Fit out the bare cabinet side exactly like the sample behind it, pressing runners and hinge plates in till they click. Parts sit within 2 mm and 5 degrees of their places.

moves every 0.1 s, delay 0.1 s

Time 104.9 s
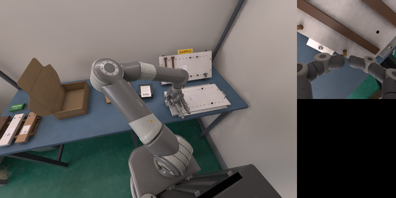C553 R547673370502600497566496425004t500485657i530624657m500512660r470624657e464567330 E477553

Rm500496500
Rt500504500m500496500
R500503500t500501499m500497498
R500506500t500509495i500496504m500485491r500496504
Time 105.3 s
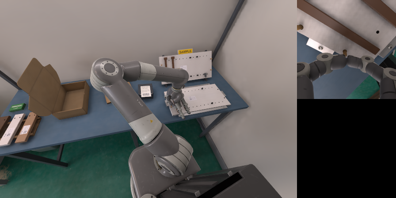C553 R547673370502600497566496425000t500488658i530624657m500509660r470624657e464567331 E477553

R500507500t500506496i500493506m500489493r500493506
R500506500t500502499i500493506m500495498r500493506
R500506500t500500499i500492506m500499500r500492506
R500508500t500504498i500492506m500492496r500492506
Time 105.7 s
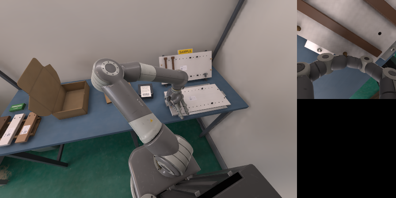C553 R547676370502600497566497425000t500489656i530618663m500507659r470618663e464568332 E477553

R500511500t500513493i500492506m500479487e498509505
R499512500t500520487i500492505m500469476r500494504
R499512500t500521487i500493504m500467475r500495503
Rt500519489i500493504m500468477r500494503
